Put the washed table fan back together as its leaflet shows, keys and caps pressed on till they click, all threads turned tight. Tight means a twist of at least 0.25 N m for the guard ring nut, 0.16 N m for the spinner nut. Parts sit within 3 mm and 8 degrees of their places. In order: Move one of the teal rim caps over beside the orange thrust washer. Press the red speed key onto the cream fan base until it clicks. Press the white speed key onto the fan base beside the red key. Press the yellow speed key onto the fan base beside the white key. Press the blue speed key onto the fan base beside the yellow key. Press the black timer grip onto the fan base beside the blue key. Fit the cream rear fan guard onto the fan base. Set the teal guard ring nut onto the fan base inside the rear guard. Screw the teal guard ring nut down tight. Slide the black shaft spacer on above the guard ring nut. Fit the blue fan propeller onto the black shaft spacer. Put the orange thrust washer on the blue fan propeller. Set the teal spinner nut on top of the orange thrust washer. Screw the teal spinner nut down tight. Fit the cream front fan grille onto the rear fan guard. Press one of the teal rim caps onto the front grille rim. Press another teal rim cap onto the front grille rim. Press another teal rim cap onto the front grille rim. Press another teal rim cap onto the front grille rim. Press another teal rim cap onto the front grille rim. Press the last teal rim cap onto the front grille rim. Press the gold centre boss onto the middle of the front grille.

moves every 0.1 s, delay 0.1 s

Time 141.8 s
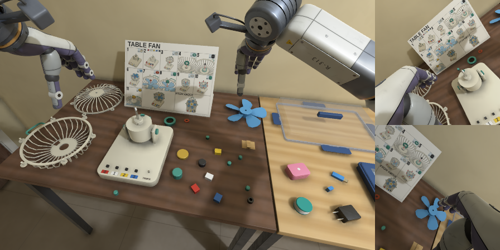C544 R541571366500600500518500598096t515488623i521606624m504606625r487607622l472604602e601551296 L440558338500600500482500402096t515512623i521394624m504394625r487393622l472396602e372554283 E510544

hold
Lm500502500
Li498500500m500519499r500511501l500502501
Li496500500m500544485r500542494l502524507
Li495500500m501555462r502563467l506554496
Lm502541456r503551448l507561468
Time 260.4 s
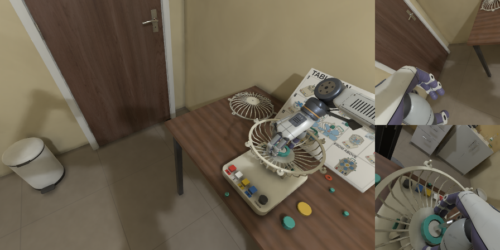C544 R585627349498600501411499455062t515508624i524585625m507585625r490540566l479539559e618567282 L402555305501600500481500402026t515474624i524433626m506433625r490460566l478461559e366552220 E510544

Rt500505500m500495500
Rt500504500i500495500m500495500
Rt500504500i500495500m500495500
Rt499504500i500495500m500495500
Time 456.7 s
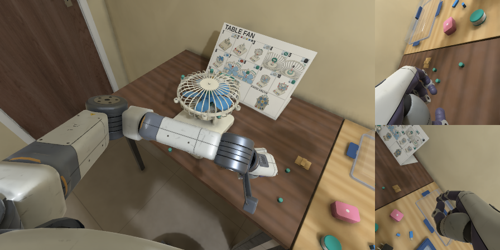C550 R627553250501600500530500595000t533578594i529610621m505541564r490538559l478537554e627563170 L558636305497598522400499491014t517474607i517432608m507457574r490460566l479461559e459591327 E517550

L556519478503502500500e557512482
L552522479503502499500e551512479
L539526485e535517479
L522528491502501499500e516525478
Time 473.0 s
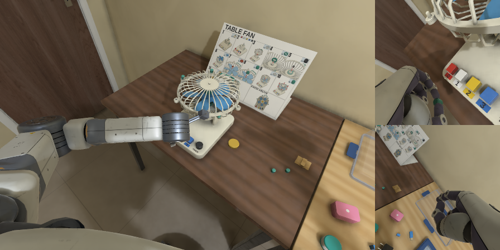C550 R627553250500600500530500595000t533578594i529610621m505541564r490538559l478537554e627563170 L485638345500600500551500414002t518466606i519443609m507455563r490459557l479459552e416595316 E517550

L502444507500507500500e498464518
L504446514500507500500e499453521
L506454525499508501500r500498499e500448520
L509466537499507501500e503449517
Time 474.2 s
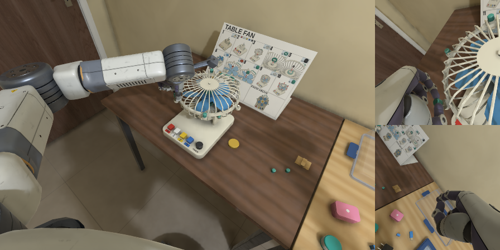C550 R627553250501600500530500595000t533578594i529610621m505541564r490538559l478537554e627563170 L493612372500600500533500406002t518466606i519443609m507455563r490457556l478458551e420568329 E517550

hold
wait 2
L501504501
L501507501
L502509501
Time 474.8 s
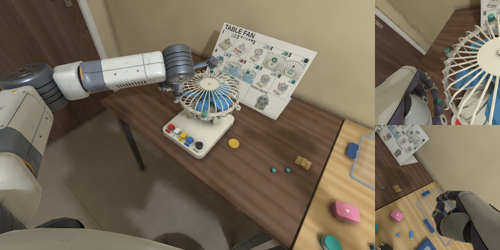C550 R627553250501600500530500595000t533578594i529610621m505541564r490538559l478537554e627563170 L493613373500600500533500406002t518466606i519443609m507455563r490457556l478458551e420569329 E517550

L501507501
hold
hold
L500500500
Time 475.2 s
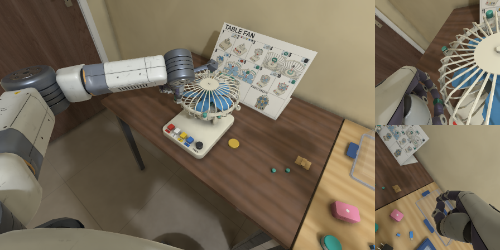C550 R627553250501600500530500595000t533578594i529610621m505541564r490538559l478537554e627563170 L493615373500600500533500406002t518466606i519443609m507455563r490457556l478458551e420570329 E517550

hold
hold
hold
L500504500t501492496i502511493
L500507500t502487493i503515490r500500501
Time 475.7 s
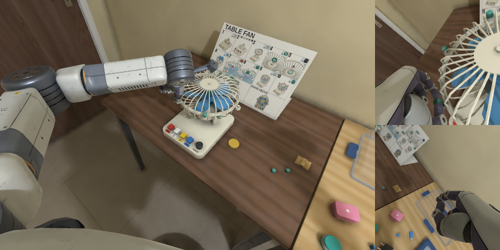C550 R627553250501600500530500595000t533578594i529610621m505541564r490538559l478537554e627563170 L493615373500600500533500406002t518466606i520443609m507455563r490457556l478458551e420570329 E517550

L500510500t502486493i502516489
L500511499
Lr499500500
hold
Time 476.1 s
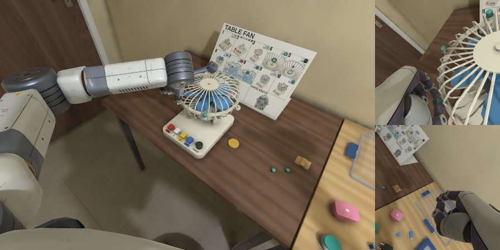C550 R627553250501600500530500595000t533578594i529610621m505541564r490538559l478537554e627563170 L493616373500600501533501406002t518466606i519443608m507455563r490457556l478458551e420571329 E517550

L500507500
L500503500
L500500500
L500497500
hold
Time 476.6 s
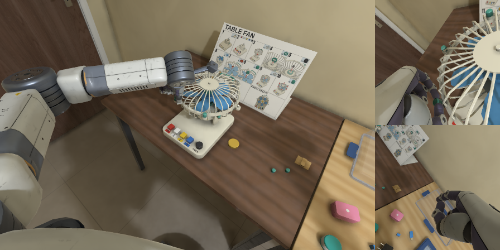C550 R627553250501600500530500595000t533578594i529610621m505541564r490538559l478537554e627563170 L493616373500600500533500406002t518466606i519443608m507455563r489457556l478458551e420570329 E517550

L500497500t501490495i502512493r500500499
Lt501488494i502513492
Lt501487493i503514490
Lt501485492i502515489
hold
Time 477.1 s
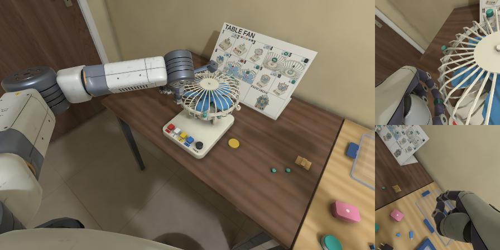C550 R627553250501600500530500595000t533578594i529610621m505541564r490538559l478537554e627563170 L493616373500600500533500406002t518466607i520443609m507455563r490457556l478458551e420570329 E517550

Lt501492496i502508495
Lt501500500i501500500
Lt500502500i500498500
L500499500t500505501i499495500
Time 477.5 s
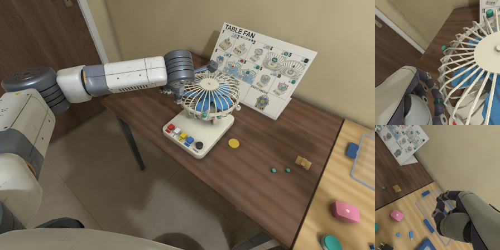C550 R627553250501600500530500595000t533578594i529610621m505541564r490538559l478537554e627563170 L493616373500600500533500406002t518467607i520443609m507455563r490457556l478458551e420570329 E517550

Lt499509500i499488499m500501503r500501502l500501501
Li498490499m500501507r501503503l501502505
Lt499502499i498494499m500502507r500501505l500501504
Li498499499m500501507r500501503l501502504
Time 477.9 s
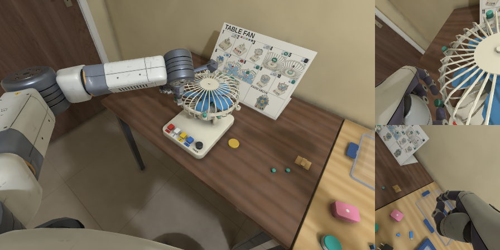C550 R627553250501600500530500595000t533578594i529610621m505541564r490538559l478537554e627563170 L493615373500600500533500406017t518476607i518432608m507456567r490459558l478460553e420570329 E517550

Li499501500m499500505r500499505l500501504
Ll501501504
hold
Lm500500501r500500502
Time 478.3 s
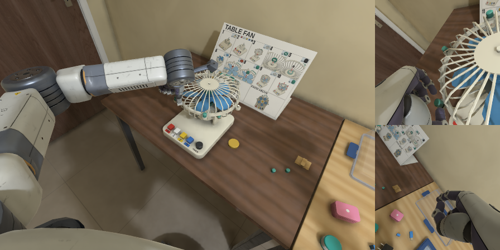C550 R627553250501600500530500595000t533578594i529610621m505541564r490538559l478537554e627563170 L493615373500600500533500406014t517474606i517432608m506457573r490459563l478461558e420570329 E517550

Ll500500501
Lr500501501
Lr500501501
Rt500498503i499500500
Rt499483517i495499501m500500502
Rt494457530i491497502m501501505r500500502l501500501
Rt489431528i491496503m501501506r500502505l501500502
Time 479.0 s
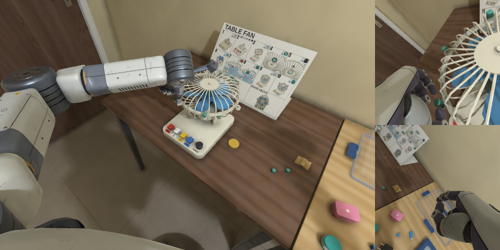C550 R627553250501600500530500595000t532569605i526610622m505540565r490538559l478537554e627563170 L493615373500600500533500406014t517474606i517432608m506457574r490460566l479461560e420570329 E517550

Rt487435514i492496502m501503507r500501505l501501504
Rt487449499i494498501m500502505r500501503
Rm500502504r500500502
Rr500501501
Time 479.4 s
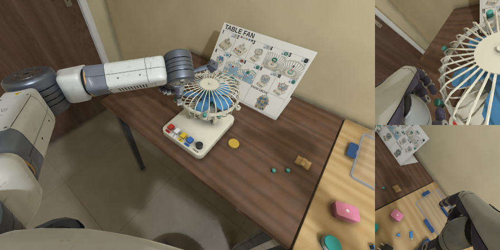C550 R627553250501600500530500595064t517495625i516606624m506543573r490539564l479538558e627563170 L493615373500600500533500406014t517474606i517432608m506457574r490460566l479461560e420570329 E517550

Rt499499499i500499500r500501502l500501501
R498507507t500514500i500488501 L500493500
R496518518500501500500i500488501r500501501 L500482500
R493530530t500513497i500489500 L497471498500502500500e496485501
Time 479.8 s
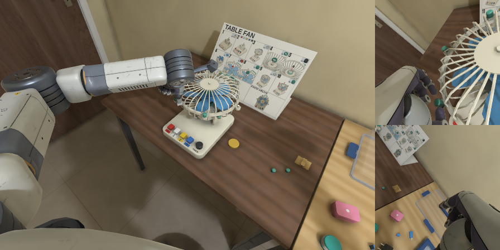C550 R626554252501600500530500595058t515497624i515596626m506544575r490540566l478539559e627563170 L493614373500600500533500406014t517474606i517432608m506457574r490460566l479461560e420569329 E517550

R492538538500502500500t500510491i500490489 L493464495500503500500e489481499
R490542541500502500500t500512484i500488484 L483463488500505500500
R489544543500502500500i501490484 L472464480499508500500
R488544543501502500500t501511491i502491491 L462467474499510500500
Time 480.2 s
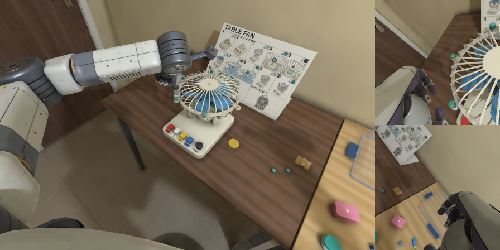C550 R624566263500600499532501595037t516511615i515582616m506544575r490540566l478539559e628561171 L491603371500600501530501405014t517474606i517432608m506457574r490460566l479461560e417564328 E517550

R488544543501502500500t501511497i501490497 L457470472500511500500
R487544542501502500500i500496499 L457472471500511500500
R485545542501502500500t500501499i501495499m500500499r500500499 L457473470500510500500
R482545541501503499500t500499499i500497500m500500499r500500501 L457473470499510500500
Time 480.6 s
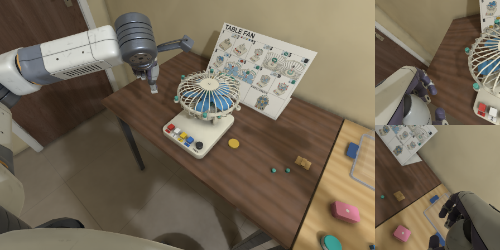C550 R620583279500600499534501594019t517524607i517571608m506544575r490540566l478539559e634556179 L476591361500600501517501401014t517474606i517432608m506457574r490460566l479461560e400559319 E517550

R479545539t500499500m500499500 L457474470499509500500
R477545537501502499500t501503500m500500501r500500501 L456474470499509500500
R475545536501502500500t500503499i500496499m500500499r500500499 L456474470499509500500
R472545534500503500500t501509497i502491496m500500497r500500497l501500498 L457474471500509500500
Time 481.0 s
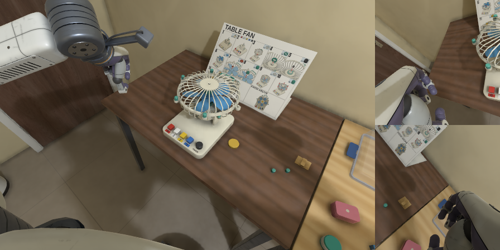C550 R612602296500600500537500593016t517525606i517568608m506543574r490540567l478539559e641553201 L457580348500600500503500400014t517474606i517432608m506457574r490460566l479461560e379553298 E517550

R469545532t500502499i500498499m500500499r500500499l501500500e506505561 L457473471500509500500
R468544530500502500500t500499501i499503501m500500501r500500501l500500501e502507561 L457474470500509500500e473493436
R467543528501502500500m500500502e497511560 L457474470499509500500e478499438
R466544527501503500500e492517561 L457474470499510500500
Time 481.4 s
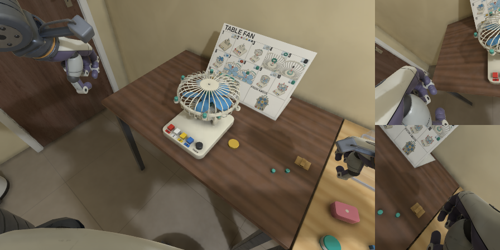C550 R602617306500600499540501592011t517528605i518565606m506543573r490540565l479539559e642556218 L443572339500600501493501400014t517474606i517432608m506457574r490460566l479461560e370551280 E517550

R465544527i500501501 L457473471499509500500
R467545527500502500500 L457474471500509500500
R468547526500502500500 L457474470500509500500
R475544520 L459475472500509500500
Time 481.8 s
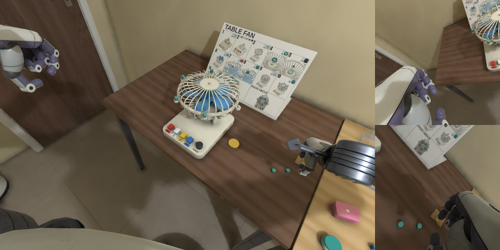C550 R588635318500600499543501590014t517526606i517568608m506543574r490540566l478539560e637565245 L425560326500600501479501402014t517474606i517432608m506457574r490460566l479461560e365553253 E517550

R483541512501501500500e485523526 L463477474499508500500
R493528505 L474484482499506500500
R498515502 L487492490
hold
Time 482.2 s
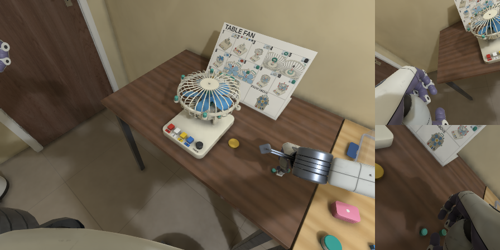C550 R582648322500600500544500590014t517526606i517568608m506543574r490540566l478539560e633571251 L413553318500600501471501404014t517474606i517432608m506457574r490460566l479461560e365556245 E517550

hold
L500500501
R499502499
R498511499500501499500
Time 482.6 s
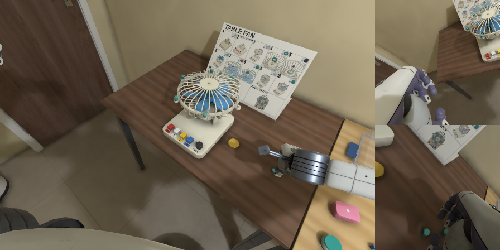C550 R582649323500600500544500590014t517526606i517568608m506543574r490540566l478539560e633571252 L412552318500600500470500405014t517474606i517432608m506457574r490460566l479461560e365556245 E517550

R497521498
R498526499
R499524499
R500514500
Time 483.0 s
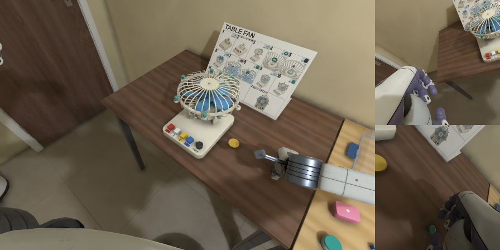C550 R581656322501600500545500589014t517526606i517568608m506543574r490540566l478539560e631576253 L412552318500600500470500405014t517474606i517432608m506457574r490460566l479461560e365556245 E517550

R500506500
hold
Rt500505500i500495500
hold
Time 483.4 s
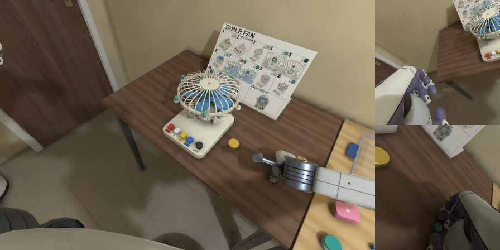C550 R581659322500600500545500589014t517526606i517567608m506543574r490540566l478539560e631577253 L412552318500600500470500405014t517474606i517432608m506457574r490460566l479461560e365556245 E517550

Ri500495500
Ri501495500
Ri501495500
Rt501502500i501495500
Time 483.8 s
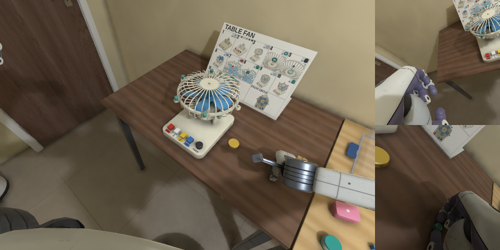C550 R581659322500600500545500589006t517531606i518562608m506543574r490540566l478539560e631577253 L412552318500600500470500405014t517474606i517432608m506457574r490460566l479461560e365556245 E517550

Rt500503500i500495500
Ri500499499
Rt500501499i500497498r500500499l501500499
Rt501504497i501494496m500500497r500500497l501500497
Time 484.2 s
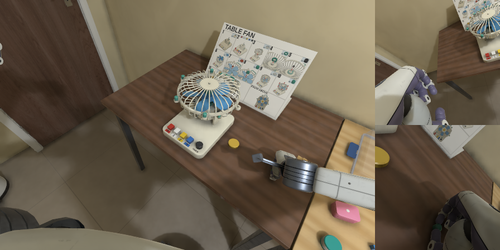C550 R581659322501600500545500589003t517533607i518558609m506543574r490540566l478539560e631577253 L412552318500600500470500405014t517474606i517432608m506457574r490460566l479461560e365556245 E517550

Rt501507496i502492495
Rt501506497i502493496m500500497r500500497l501500497
Rm500500497r500500497l501500498
Rt500503499i500494498m500500497r500500497l500500498
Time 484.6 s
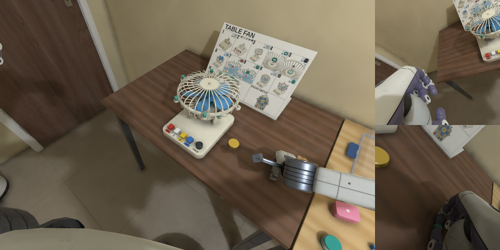C550 R581659322501600500545500589002t518533606i519558608m506543571r490540563l479539557e631577253 L412552318500600500470500405014t517474606i517432608m506457574r490460566l479461560e365556245 E517550

Rt500502499i500495498m500500497r500500497l500500498
Rm500500497r500500497l500500498
R500495500m500500497r500501498l500501498
R500486500m500501498e502490501
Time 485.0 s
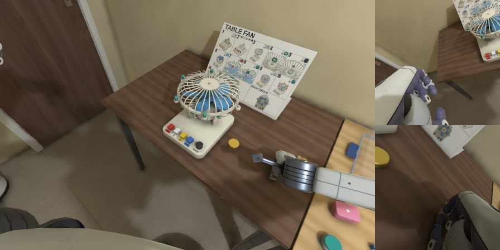C550 R581659322501600500545500589002t518533606i519558609m507543567r491540559l479539554e631577253 L412552318500600500470500405014t517474606i517432608m506457574r490460566l479461560e365556245 E517550

R498475503500501500500
R493466508500502500500r499502499l500501500
R486462516499504500500
R479459525500505500500
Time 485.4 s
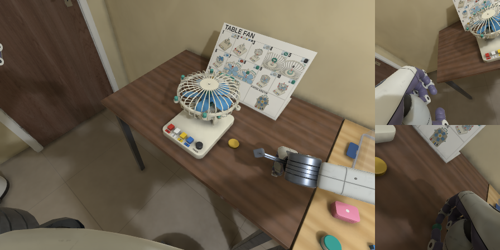C550 R580652323501600500546500589003t518533606i519558609m507544565r490541558l479540553e631573254 L412552318500600500470500405014t517474606i517432608m506457574r490460566l479461560e365556245 E517550

R474460530500505500500e482486535
R473461533500506500500e478485538
R472462533500506500500e475485538
R472463533500506500500e473487536
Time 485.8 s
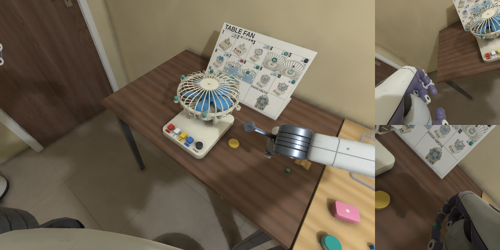C550 R572636333500600500552500586003t518533606i519558609m507544565r490542558l478541553e626568265 L412552318500600500470500405014t517474606i517432608m506457574r490460566l479461560e365556245 E517550

R471462533500505500500e472485534
R472463533500505500500
R472464534500506500500
R471465534500507500500
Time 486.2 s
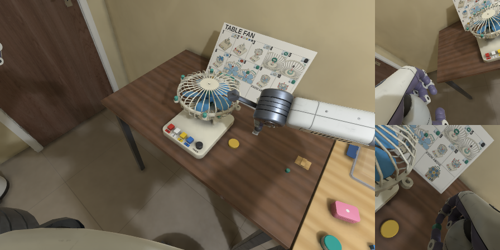C550 R561622346500600500558500582003t518533606i519558609m507544565r490542558l478541553e615563278 L412552318500600500470500405014t517474606i517432608m506457574r490460566l479461560e365556245 E517550

R471467534500506500500
R472471532501505500500
R480486524e473491517
R490504512501502500500 Le500502502
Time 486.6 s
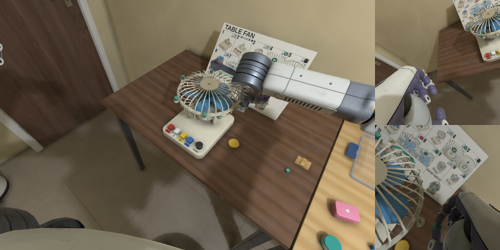C550 R550609360500600500564500576003t518533606i519558609m507544565r490542558l478541553e600558291 L412552318500600500470500405014t517474606i517432608m506457574r490460566l479461560e365556244 E517550

R498514503t499503498
hold
hold
Rt500502499
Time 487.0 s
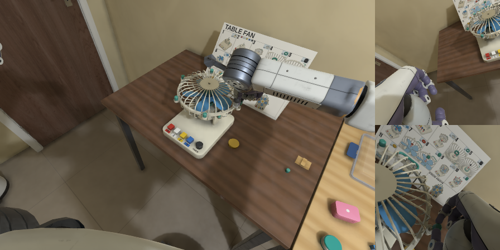C550 R548612362500600500565500576003t517534606i519558609m507544565r490542558l478541553e598559292 L412552318500600500470500405014t517474606i517432608m506457574r490460566l479461560e365556245 E517550

hold
R499501500
R499504501
R498507502
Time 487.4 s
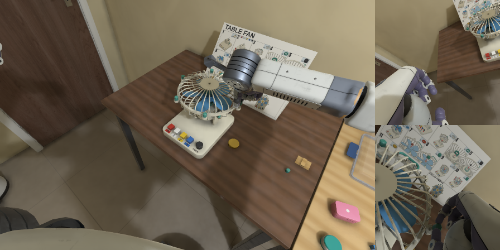C550 R548612362500600501565500576003t517534606i519558609m507544565r490542558l478541553e598559292 L412552318500600500470500405014t517474606i517432608m506457574r490460566l479461560e365556245 E517550

R498507502
R498506501
R499504500
hold
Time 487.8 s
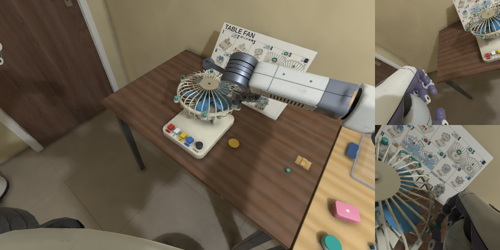C550 R548614362500600501565499576003t517534606i519558609m507544565r490542558l478541553e597560292 L412552318500600500470500405014t517474606i517432608m506457574r490460566l479461560e365556245 E517550

hold
R500500500
hold
R500502500t500505498i501493496
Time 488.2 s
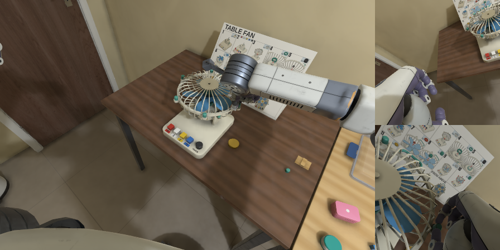C550 R547615362500600501565500576003t517534606i519558609m507544565r490542558l478541553e597561292 L412552318500600500470500405014t517474606i517432608m506457574r490460566l479461560e365556245 E517550

R500505500t500506497i501492495m500500499r500500499l500500499
R500508500t501507497i502491495m500500498
R500510500i502491495r500501498
R500511500t501508496i502489494l500501499
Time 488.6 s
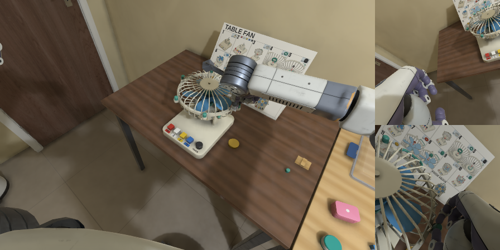C550 R547616363500600501565499576003t517534606i519558608m507544564r490542557l478541552e597561292 L412552318500600500470500405014t517474606i517432608m506457574r490460566l479461560e365556245 E517550

R500509500499500500500t501510496i501488494m500501499
R500506500t502511495i502486493
R500503500t503513494i503485492
R500499500t503514493i504484491
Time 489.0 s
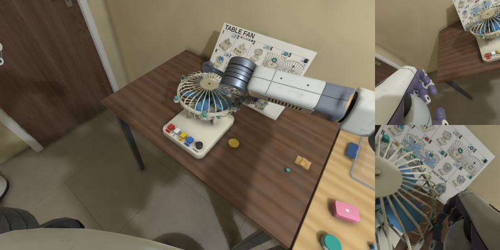C550 R548616363500600501565499576003t516534606i518558608m507545563r490543556l478542551e597562292 L412552318500600500470500405014t517474606i517432608m506457574r490460566l479461560e365556245 E517550

R500496500t503515492i504483490
R500495500
Rt502511494i502487492
Rt502513493i503486491
